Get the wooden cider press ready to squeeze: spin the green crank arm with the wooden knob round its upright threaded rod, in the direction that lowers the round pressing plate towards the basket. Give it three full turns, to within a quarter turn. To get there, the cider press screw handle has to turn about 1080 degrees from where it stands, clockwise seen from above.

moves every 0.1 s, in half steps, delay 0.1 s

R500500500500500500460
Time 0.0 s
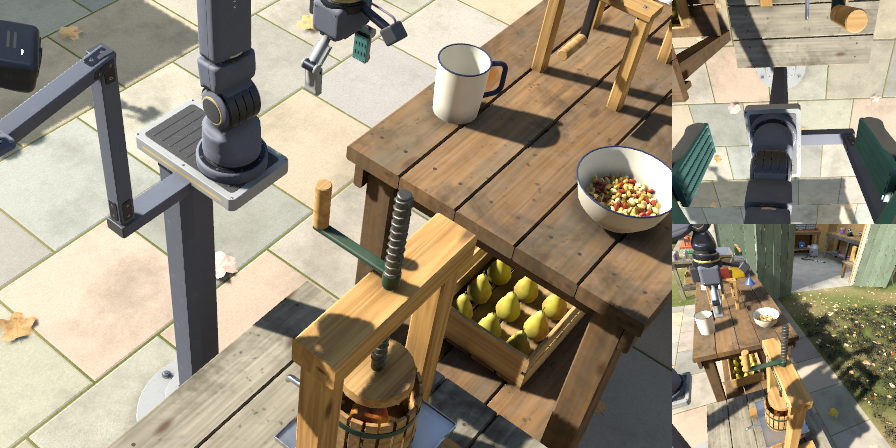C546 R517711529500600500436500423096e471685580

R496500489498512498460
R492502474499528494460
R488506460498544489500
R487512450497556487460
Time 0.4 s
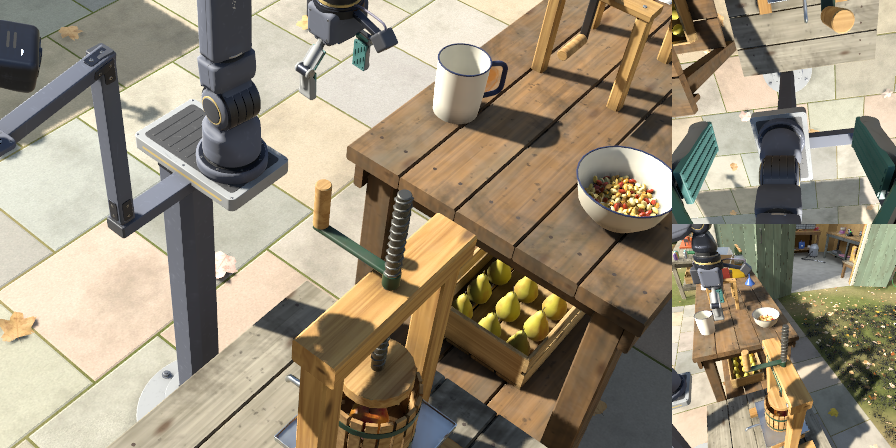C546 R516712524505600499422503438086e472685579

R486520446497562485460
R485526447497564485460
R487532450497564487460
R486538454497562487460
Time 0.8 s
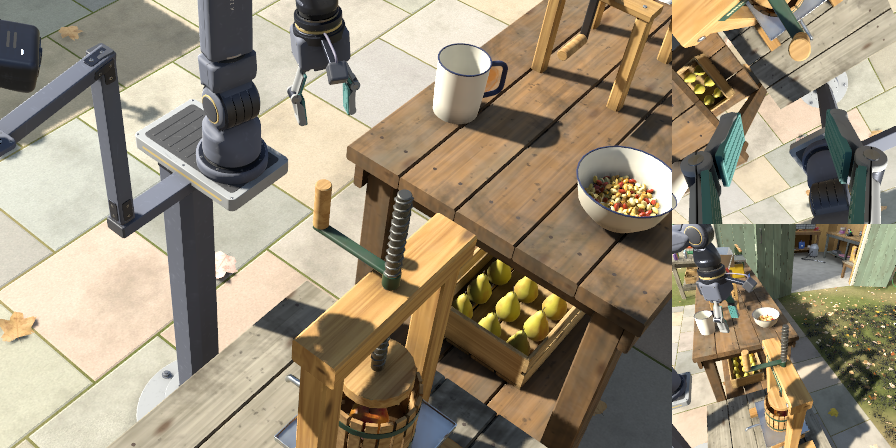C546 R512718512513599492402512482050e472685579

R487542458497562485460
R490546463497564485460
R491548467497564487500
R491550469497564487500
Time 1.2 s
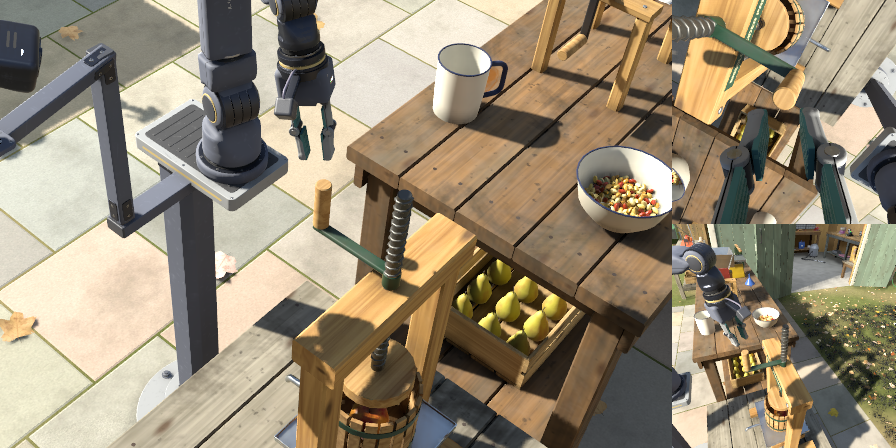C546 R510728503518597483407523529014e471685581

R492548474497558487500
R494540482496548489500
R496526489497530493500
R499510496498512498500
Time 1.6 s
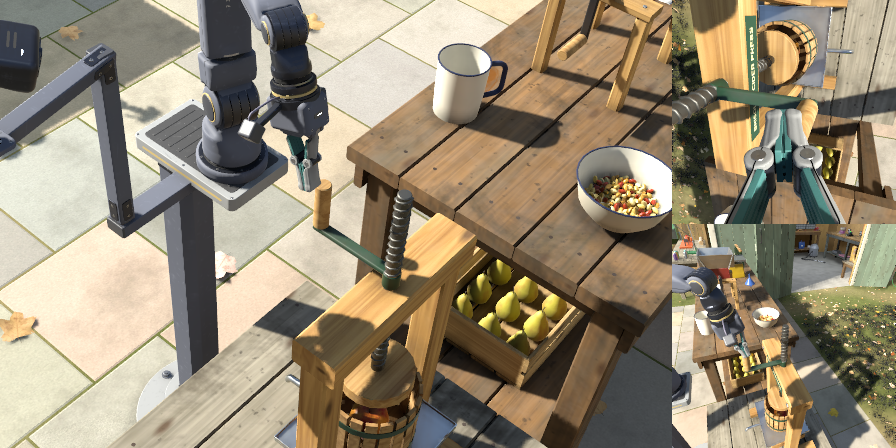C546 R508737499518595474425530559000e470685582

hold
hold
R500504500
R498524500
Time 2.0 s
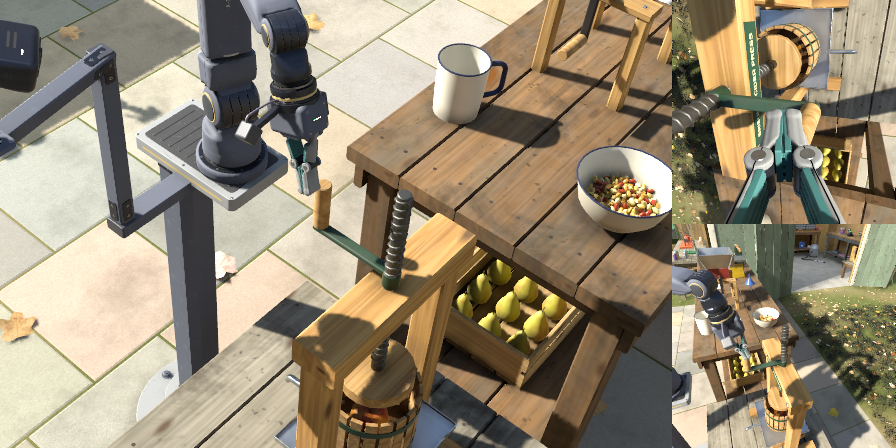C546 R508737498518595474426531560000e470685583

R500544502
R510542521
R525526543
R548510560
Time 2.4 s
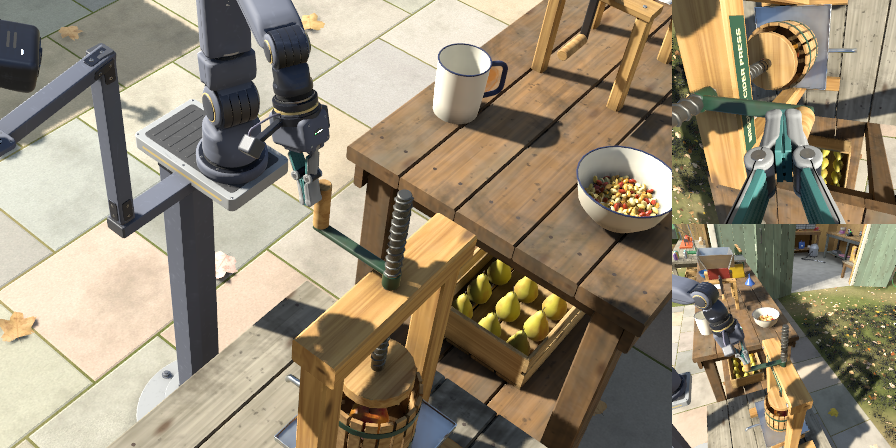C546 R511745503518595474426531560000e469685585

R570504571
R586502564
R597500553
R605500536
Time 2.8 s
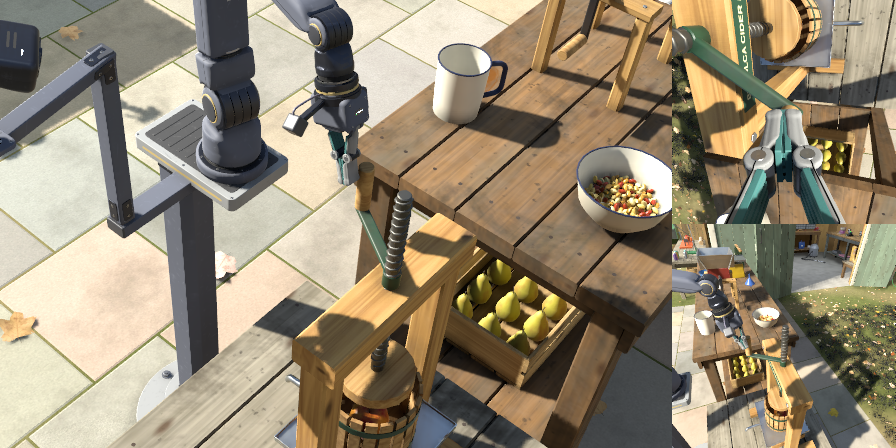C546 R529746517518595473426530560000e469685587

R607500518
R607500498
R607500479
R603500462
